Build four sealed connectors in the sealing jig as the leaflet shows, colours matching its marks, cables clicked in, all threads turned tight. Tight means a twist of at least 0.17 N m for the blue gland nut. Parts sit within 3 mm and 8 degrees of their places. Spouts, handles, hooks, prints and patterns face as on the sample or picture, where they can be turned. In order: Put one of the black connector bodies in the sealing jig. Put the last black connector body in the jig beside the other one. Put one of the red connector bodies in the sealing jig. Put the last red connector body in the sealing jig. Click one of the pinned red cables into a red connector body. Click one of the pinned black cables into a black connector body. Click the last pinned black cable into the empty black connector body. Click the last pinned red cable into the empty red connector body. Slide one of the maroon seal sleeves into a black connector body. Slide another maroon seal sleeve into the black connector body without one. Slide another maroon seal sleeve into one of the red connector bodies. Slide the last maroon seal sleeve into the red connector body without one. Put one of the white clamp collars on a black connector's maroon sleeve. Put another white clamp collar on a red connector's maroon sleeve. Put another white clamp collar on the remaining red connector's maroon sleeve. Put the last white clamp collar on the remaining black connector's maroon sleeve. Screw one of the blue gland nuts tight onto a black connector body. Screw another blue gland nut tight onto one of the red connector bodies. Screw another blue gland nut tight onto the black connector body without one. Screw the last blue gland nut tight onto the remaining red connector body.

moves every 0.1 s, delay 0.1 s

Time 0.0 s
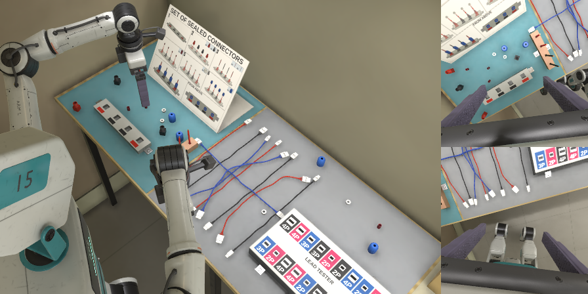C554 R475765384500600500534500406128e485709310 L437764494500600500534500406128e368711468

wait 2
L499500501
L498500502500498499500
L496500502499497498500
L494501503499496497500
L493502504498495497500
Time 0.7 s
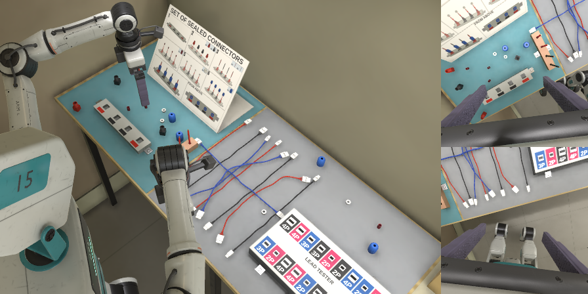C554 R475765384500600500534500406128e485709310 L435764495502600499537498407128e365714469

L493501505498495496500
L493502505498494496500e487509501
L493504504497493495500
L493505503496493495500
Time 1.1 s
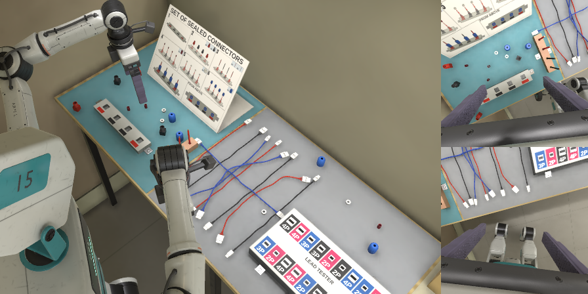C554 R475765384500600500534500406128e485709310 L432765497509600496545493411128e359719470

L495506503496493495500
L497507502495493494500
L500508499495493494500
L503509497495493494500
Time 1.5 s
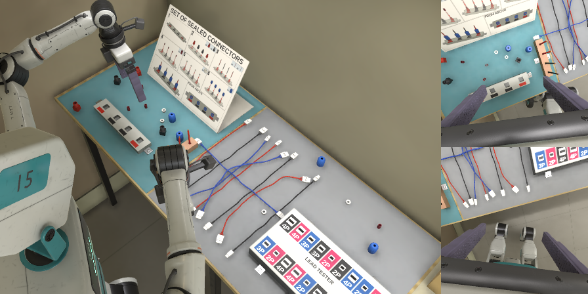C554 R475765384500600500534500406128e485709310 L431768498519598491553482417128e354728472

L507509496494494493500e495526506
L511509494493496493500e499528507
L514509491493497494500e503527507
L518507488494497495500e508527508
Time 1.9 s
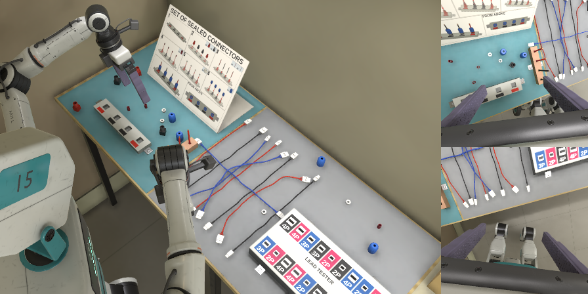C554 R475765384500600500534500406128e485709310 L434772496530594484557469424128e353739475

L521505485494499496500e513525508
L522505481494501496500e515521508
L523505478495503498500e518521507
Re500498500 L523504476495504499500e522517507
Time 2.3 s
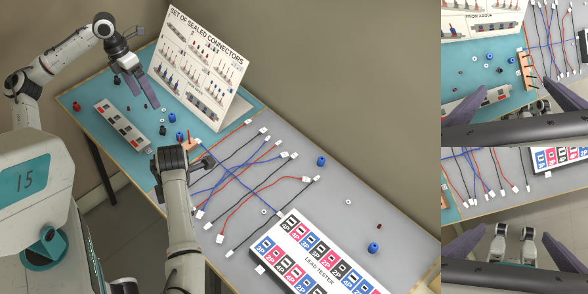C554 R475765384500600500534500406128e485709310 L445775487536590475555458427128e360750478

Re500500500 L522504473496506501500e523511506
L519503472498507503500e525508506
Re500500499 L518500471499508504500e527503504
L516500472500509504500e527500504
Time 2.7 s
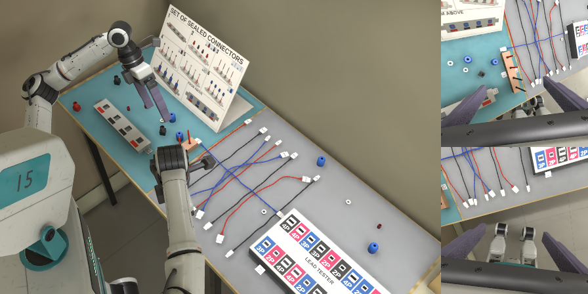C554 R475765384500600500534500406128e485709310 L453776477531590469550457425128e371753481

Re500500499 L514497474502509504500e526495502
Re500501500 L511496475504508505500e525491501
L509494477505507505500e525489500
Re500498500 L507493481506507505500e523486499
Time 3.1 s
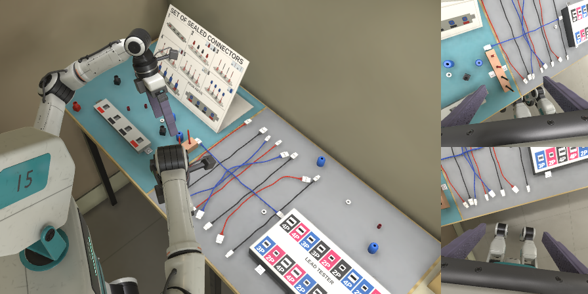C554 R475765384500600500534500406128e485709310 L459775465520593469542464417128e383750482

L506492484507506505500e519484498
L504491486508505505500e518483497
L502491488508504505500e517481496
L501491491508504504500e512482496
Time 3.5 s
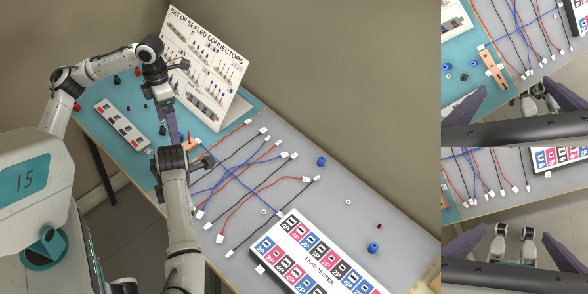C554 R475765384500600500534500406128e485709310 L461771458509597479537477410128e391742480

L501491494508503503500e510484496
L500492496508502503500e510483495
L499492497508501503500e507483495
L499492498506501502500e506487496
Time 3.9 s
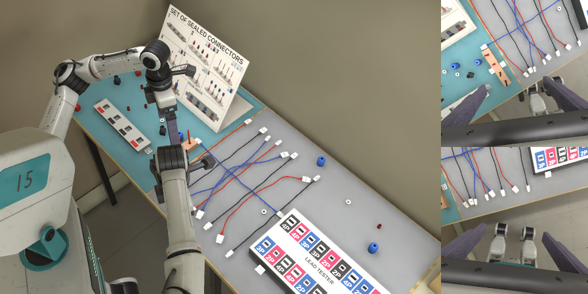C554 R475765384500600500534500406128e485709310 L461767456503600491535491407128e395735478

L499494499505501502500e504490497
L498496499504500502500e503491497
L499496500503500501500e502492497
L500497500502500500500
